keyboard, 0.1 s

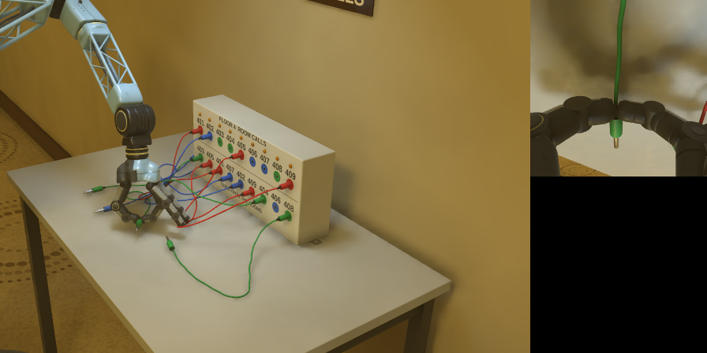R -308 864 1499, 6 96 -28, 100 -6 -1, 0, tips 0 -15 157, 30 115 165, 0 8 159, -30 112 167. Base. Camera 888, 1 43 90, 100 -3 0

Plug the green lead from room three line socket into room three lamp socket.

> d1 r7 w1 thumb 0 -2 1 index 0 -2 1 middle 0 4 2 ring 0 -2 2
